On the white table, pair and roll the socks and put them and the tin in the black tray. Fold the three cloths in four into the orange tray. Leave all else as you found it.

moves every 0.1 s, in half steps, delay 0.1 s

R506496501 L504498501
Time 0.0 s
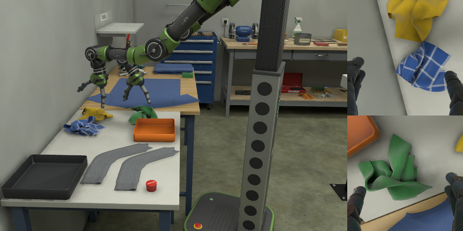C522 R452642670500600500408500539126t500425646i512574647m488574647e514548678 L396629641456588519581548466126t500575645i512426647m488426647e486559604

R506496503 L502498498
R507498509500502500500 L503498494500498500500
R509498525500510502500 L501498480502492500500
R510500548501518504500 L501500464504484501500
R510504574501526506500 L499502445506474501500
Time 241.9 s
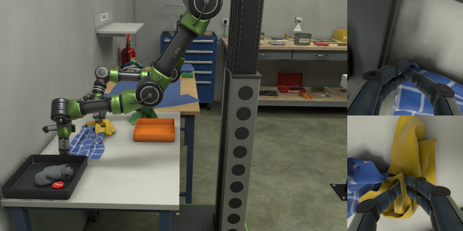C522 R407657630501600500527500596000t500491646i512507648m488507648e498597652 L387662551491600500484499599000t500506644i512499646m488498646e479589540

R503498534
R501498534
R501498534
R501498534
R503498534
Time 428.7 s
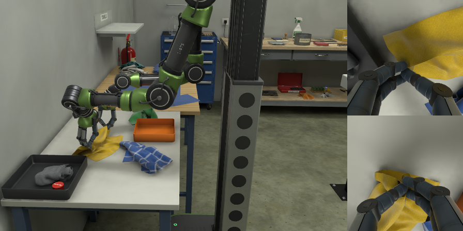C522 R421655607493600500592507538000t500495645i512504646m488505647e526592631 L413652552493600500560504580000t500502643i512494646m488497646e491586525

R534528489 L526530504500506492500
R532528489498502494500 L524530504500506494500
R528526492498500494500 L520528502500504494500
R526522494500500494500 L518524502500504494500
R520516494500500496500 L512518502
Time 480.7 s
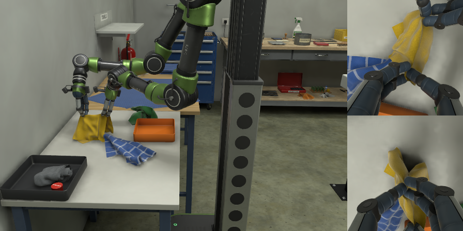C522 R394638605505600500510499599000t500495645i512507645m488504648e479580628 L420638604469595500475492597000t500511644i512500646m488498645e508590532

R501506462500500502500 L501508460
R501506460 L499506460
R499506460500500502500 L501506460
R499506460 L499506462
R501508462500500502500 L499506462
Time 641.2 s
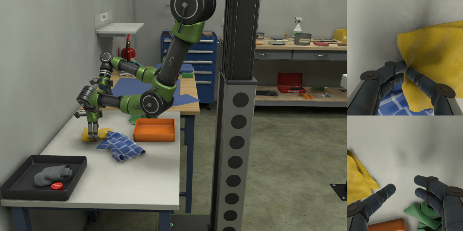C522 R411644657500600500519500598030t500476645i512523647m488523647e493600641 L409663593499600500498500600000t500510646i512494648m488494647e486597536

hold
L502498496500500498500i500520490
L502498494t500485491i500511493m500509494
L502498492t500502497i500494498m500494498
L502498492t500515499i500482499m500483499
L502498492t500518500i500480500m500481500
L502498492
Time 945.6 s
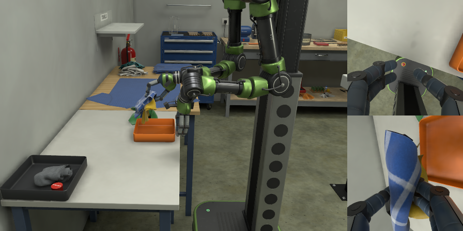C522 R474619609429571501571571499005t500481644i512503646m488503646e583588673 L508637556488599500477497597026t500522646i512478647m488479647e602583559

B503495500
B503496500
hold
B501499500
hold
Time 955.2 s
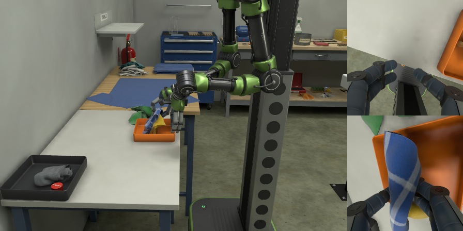C522 R482643619451587501587549498005t500481644i512503646m488503646e578587684 L502637564488599500477497597026t500522646i512478647m488479647e597583568

R472438500500500528500
R476448500500500524500
R486466500500500516500
hold
hold
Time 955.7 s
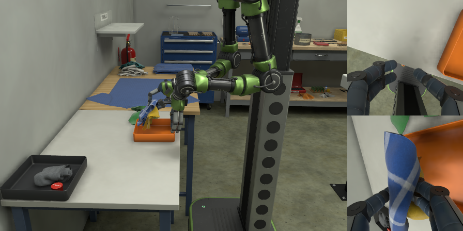C522 R477633619438578501578562499005t500481644i512503646m488503646e579587685 L502637564488599500477497597026t500522646i512478647m488479647e597583568

hold
hold
hold
hold
hold
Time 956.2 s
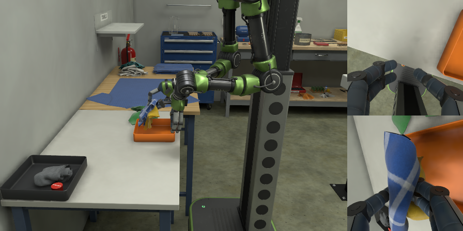C522 R477633619437578501578563499005t500481644i512503646m488503646e579587685 L502637564488599500477497597026t500522646i512478647m488479647e597583568

hold
hold
hold
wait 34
R500496500
R498494500500500502500
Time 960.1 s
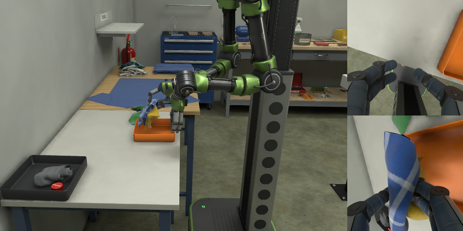C522 R477633619437578501578563499005t500481644i512503646m488503646e579587685 L502637564488599500477497597026t500522646i512478647m488479647e597583568

R492486500500500504500
R488478500500500508500
R482468502500500510500
R476464502500500512500
R470466502500500514500
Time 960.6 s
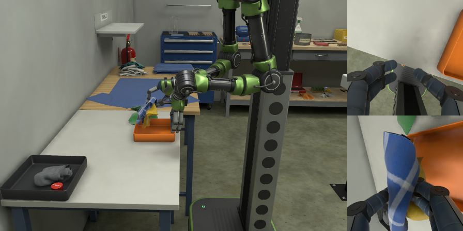C522 R475630619435576501576565499005t500481644i512503646m488503646e578587684 L502637564488599500477497597026t500522646i512478647m488479647e597583568

R464470502500500514500
R456480501500500512500
R448486501500500510500
R442494501500500508500
R440496503500500508500
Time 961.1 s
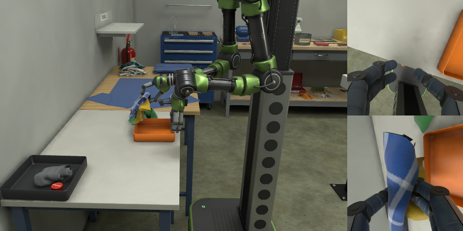C522 R466624619428570501570572499005t500481644i512503646m488503646e577588681 L502637564488599500477497597026t500522646i512478647m488479647e597583568

R440500501500500508500
R442500501500500508500
R446504501500500508500
R452512503500500508500
R464524502500500510500
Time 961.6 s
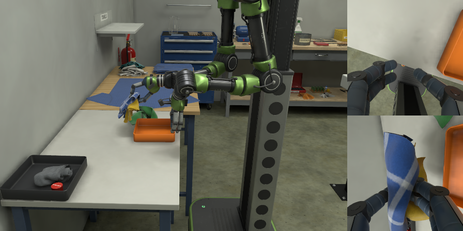C522 R453624619425566501566575499005t500481644i512503646m488503646e571589674 L502637564488599500477497597026t500522646i512478647m488479647e597583568

R476536502500500510500
R484544500500500508500
R490548500500500508500
R492544500500500508500
R494540500
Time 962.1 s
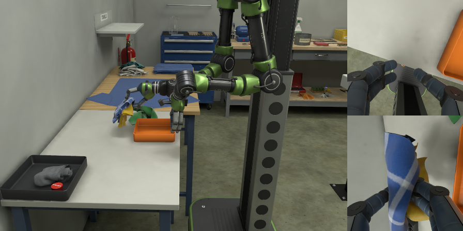C522 R447631620421561501561579499005t500481644i512503646m488502646e567589670 L502637564488599500477497597026t500522646i512478647m488479647e597583568

R496526500500500504500
R498516500500500504500
hold
R502502502
hold
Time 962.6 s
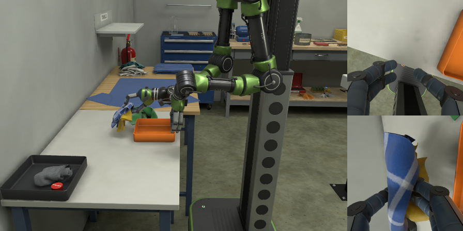C522 R445638620419559501559581499005t500481644i512503646m488502645e565589668 L502637564488599500477497597026t500522646i512478647m488479647e597583568

hold
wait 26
R504500500
R506500500
R514504500
R524508502
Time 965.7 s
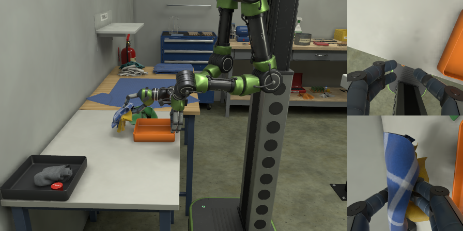C522 R446638620419559501559581499005t500481644i512503646m488502645e565589669 L502637564488599500477497597026t500522646i512478647m488479647e597583568

R532514500
R538516499
R540518499
R542520501500498500500
R542520501
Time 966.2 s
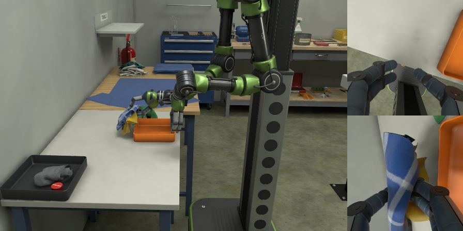C522 R453641620419559501559581499005t500481644i512503646m488502645e567589671 L502637564488599500477497597026t500522646i512478647m488479647e597583568

R542520499500500498500
R544522499500500498500
R542522499500500496500
R542522499500500496500
R542522499500500494500
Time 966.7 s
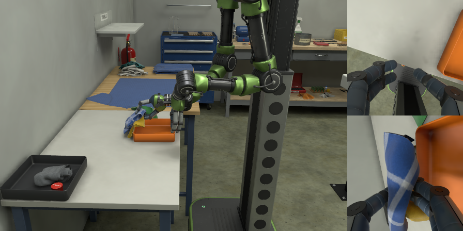C522 R461646619420560501560580499005t500481644i512503646m488502645e571589674 L502637564488599500477497597026t500522646i512478647m488479647e597583568

R542520499500500492500
R540518501500500488500
R538516499500500486500
R536518502500500484500
R536516500500500482500
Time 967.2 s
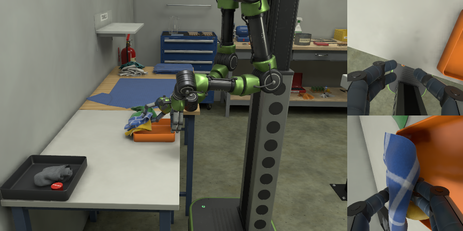C522 R470650619425566501566575499005t500481644i512503646m488502645e573588677 L502637564488599500477497597026t500522646i512478647m488479647e597583568

R536514500500500480500
R534512500500500476500
R532512500500498474500
R530510500500500472500
R528508500500500470500
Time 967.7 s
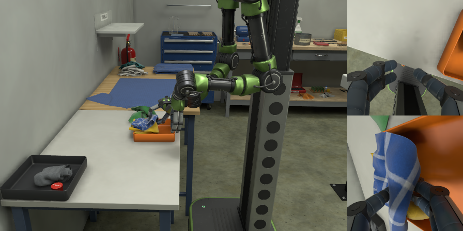C522 R477654619437578501578563499005t500481644i512503646m488503646e575588681 L502637564488599500477497597026t500522646i512478647m488479647e597583568

R526506500500500470500
R526506500500500470500
R524506500500500470500
R522506500500500468500
R518504500500500468500
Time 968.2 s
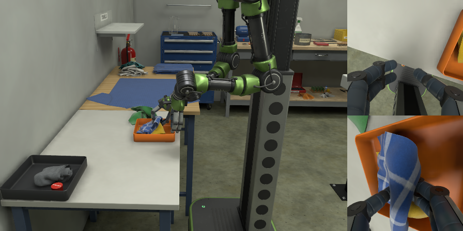C522 R483656619458591501591542499005t500481644i512503646m488503646e576588681 L502637564488599500477497597026t500522646i512478647m488479647e597583568

R516504500500500470500
R516506500500500470500
R516506500500500470500
R514504500500500474500
R512504500500500478500
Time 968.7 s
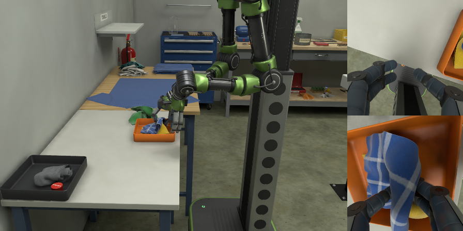C522 R487657619477597501597523499005t500482644i512503646m488503646e576588679 L502637564488599500477497597026t500522646i512478647m488479647e597583568

R510504500500500484500
R506502500500500490500
R504500500500500494500
hold
hold
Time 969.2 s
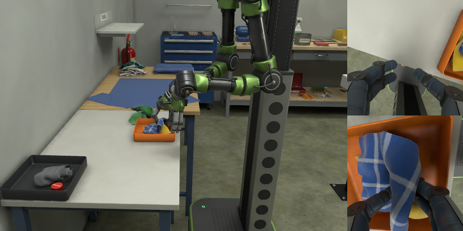C522 R488658619486599501599514499005t500482644i512503646m488504646e574588677 L502637564488599500477497597026t500522646i512478647m488479647e597583568

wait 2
R500500500
R498502500
R496502498500500498500
R496504498
R494504496
R494506496498500496500
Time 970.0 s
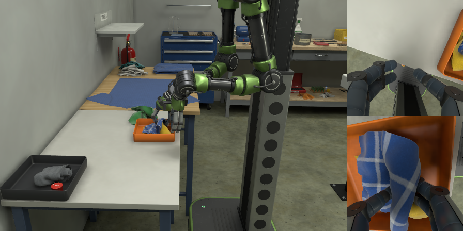C522 R487659619487599501599513499005t500482644i512503646m488504646e573588677 L502637564488599500477497597026t500522646i512478647m488479647e597583568

R494504496
R494504496
R494504498500500498500
hold
hold
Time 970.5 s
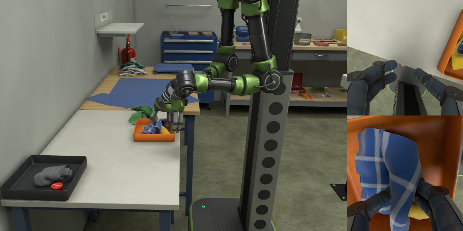C522 R486660618489599500599511498005t500482644i512503646m488504646e572589675 L502637564488599500477497597026t500522646i512478647m488479647e597583568

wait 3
Ri500480489
Rt500517493i500489493m500489493
Rt500503499i500507498m500507498
Rt500493502i500520500m500520500
Rt500491502i500520500m500521500
Rt500490502i500518500m500519500
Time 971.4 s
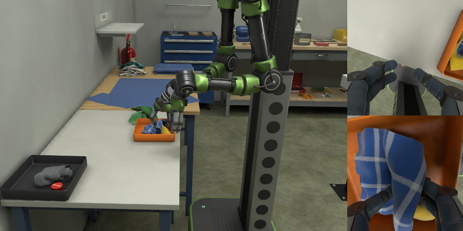C522 R486660618489599500599511498019t500480644i512515646m488515646e572589675 L502637564488599500477497597026t500522646i512478647m488479647e597583568

Rt500495501i500508500m500508500
Rt500499500i500502500m500501500
Ri500498501
Rt500501500
Ri500499500
hold
hold
R502500500
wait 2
R500498500
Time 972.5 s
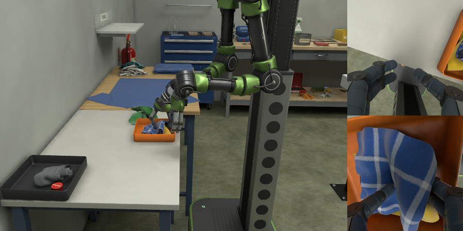C522 R486660618489599500599511498035t500474646i512525646m488525646e572589675 L502637564488599500477497597026t500522646i512478647m488479647e597583568

R502494500
R502490500500500502500
R504486500500500504500
R504482500500500506500
R504480500500500508500
R506478500500500508500
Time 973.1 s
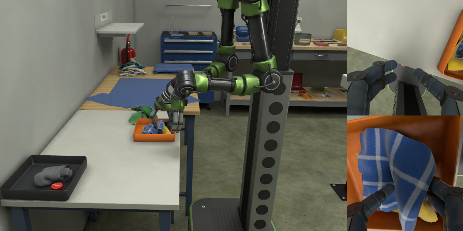C522 R486658618487599500599513499035t500474646i512525646m488525646e572589675 L502637564488599500477497597026t500522646i512478647m488479647e597583568

R508478500500500508500
R512478502500500510500
R514478502500500512500
R518478500500500514500
R520476500500500514500
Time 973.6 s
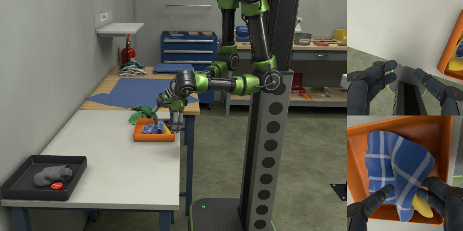C522 R487654618481598500598519498035t500474646i512525646m488525646e575588679 L502637564488599500477497597026t500522646i512478647m488479647e597583568

R520474500500500514500
R516472500500500512500
R516470500500500510500
R512464500500500508500
R510460500
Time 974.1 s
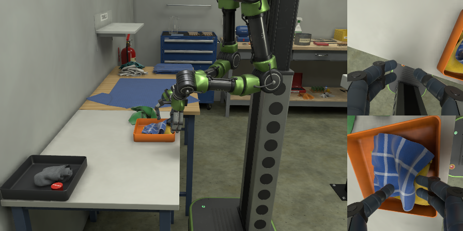C522 R491647618471596500596529499035t500474646i512525646m488525646e578587684 L502637564488599500477497597026t500522646i512478647m488479647e597583568

R506458500
R506458500
R506460500
R506466500
R504476500
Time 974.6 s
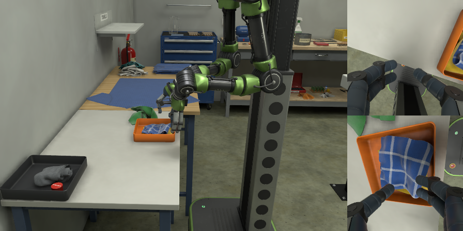C522 R492639618469595500595531499035t500474646i512525646m488525646e579587686 L502637564488599500477497597026t500522646i512478647m488479647e597583568

R502486500
R500492500
hold
hold
hold
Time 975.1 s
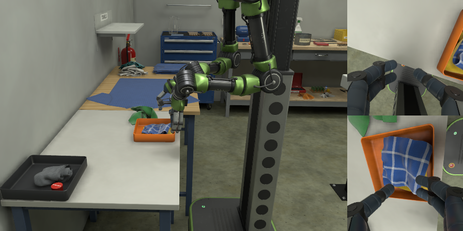C522 R492636618470595500595530499035t500474646i512525646m488525646e579587686 L502637564488599500477497597026t500522646i512478647m488479647e597583568

R500498504t500504500i500496500m500497500 L500498502
R496498508500502498500t500504499i500498500m500498500 L498498506
R486498522500506496500t500511496i500492498m500493498 L494498514500502498500
R474496536498510494500t500502499i500499500m500499500 L488498524500504494500
R463494553496514494500t500507498i500494499m500495499 L484496534500504492500
R453492565496518492500t500496502i500501501m500501501 L481494540500504492500
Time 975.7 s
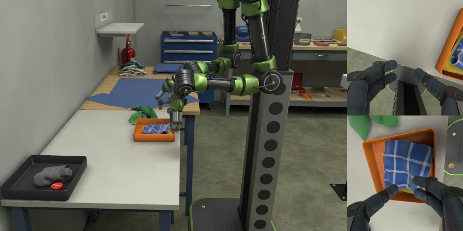C522 R490636621471596501596529496022t500481643i512520645m488521645e579587685 L501637566489599500478498598026t500522646i512478647m488479647e595584566

R449490571496520490500t500501500i500498500m500499500 L479494544500506490500
R447490573496522490500t500495502i500503501m500502501 L477494546500506490500
R447492573496522490500m500501501 L477494548500506490500
R447494575496520490500 L477494550500506492500
R447496575496518490500i500501500 L477494556500506492500
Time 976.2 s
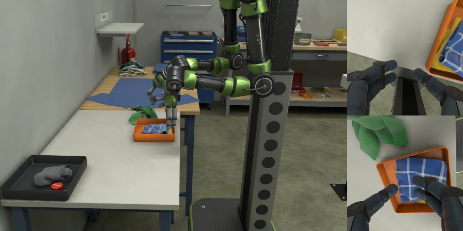C522 R480634635479598501596521481025t500479645i512521646m488521646e580588679 L496636575496600500482500598026t500522646i512478647m488479647e588586561

R447500577498518490500 L477496564500506494500
R445504577498518490500 L477498576502506496500
R445508579500516490500 L477500584502508500500
R445510579500516490500 L475500588502508500500
R445512581500514490500 L475500588500508500500
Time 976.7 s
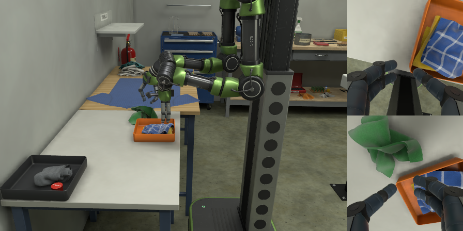C522 R468635651487599500594513468027t500477645i512522646m488521647e573589673 L491636590500600500486501599026t500522646i512478647m488479647e578588558

R443512581500514490500 L477500588500508500500
R443512581500514490500 L477500590502508502500
R445510579500516490500 L477500590502508502500
R447510577500514490500 L475500590502508500500
R453512569500514492500 L477504588502508500500
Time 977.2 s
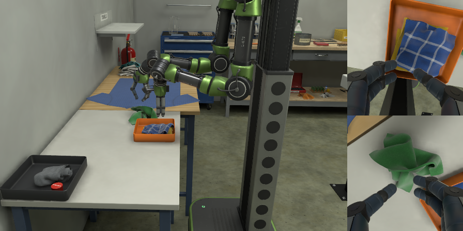C522 R455638668495600500591505458027t500477645i512522646m488521647e560589670 L485636609500600499492501600026t500522646i512478647m488479647e567589560

R459516559500510494500 L479508586502506500500
R471520542500508496500 L485512584502506500500
R480522528500506498500 L487516582
R488524518 L489520580500504502500
R492526514500504500500 L489522580500504502500
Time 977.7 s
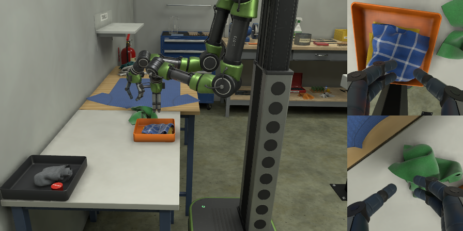C522 R447642680500600500587500451027t500477645i512522646m488521647e548587671 L480638629500600500497500600026t500522646i512478647m488479647e554588568

R494526512 L489522578
R494524512 L489522578502504500500
R494522510502502502500 L491520570502504500500
R494520508 L493516560502504500500
R498512506500502500500 L495510540
